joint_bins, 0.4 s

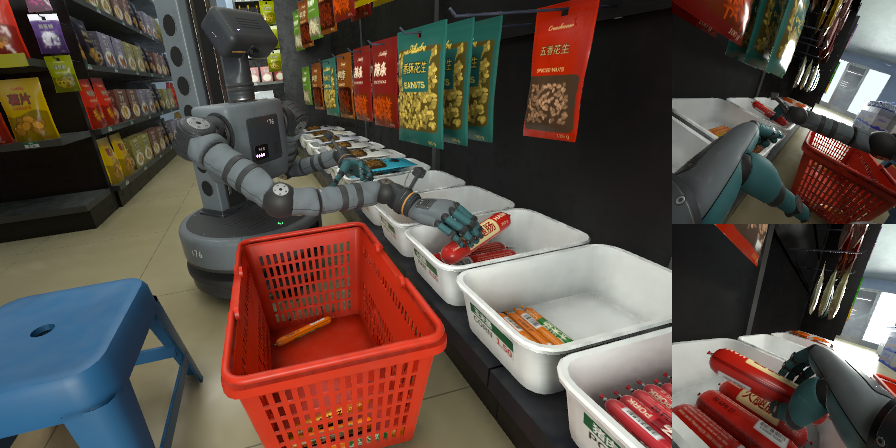R joints 59 2 -70 59 161 63 -71, 670 4 241, 65 13 -75, 71 -47 53, 36, tips 15 22 124, 21 73 125, 4 73 125, -13 73 121, -27 70 109. L joints -40 21 33 139 102 -56 0, 284 141 298, 13 -90 -42, -96 -2 -26, 96, tips 15 12 123, 21 -106 124, 4 -106 125, -13 -107 122, -28 -104 102. Torso joints 44. Camera 819 -739 591, -51 77 -38, 85 52 -9

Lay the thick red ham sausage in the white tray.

134 95 145 73 139 132 126 57 128 128 128 128 129 127 128 128 128 128 128 128 127 128 128 128 128 128 128 128 128 128 255 128 128 128 128 128 128 128 128 128 128 128 128 128 128 128 128
